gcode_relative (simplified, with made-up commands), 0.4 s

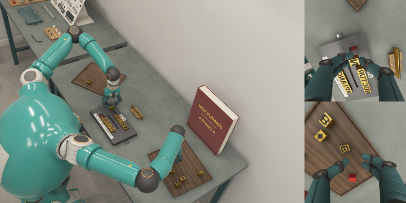R 475 -398 54, 0 0 -100, -70 72 0, 30, tips 0 -24 145, 12 23 147, -12 23 147. L 425 68 65, 0 1 -100, 93 -38 -1, 15, tips 0 17 145, 12 -12 144, -12 -19 147. Base. Camera -229 -929 1336, 49 51 -71, 79 -59 12

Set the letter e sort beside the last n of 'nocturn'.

T1 G91 G1 X3.1 Y-30.8 Z-2.7 A-0.2 B0.1 C-2.0 S30.5
T2 G91 G1 X0.4 Y-26.1 Z-0.5 A-0.3 B0.1 C0.7 S0.1
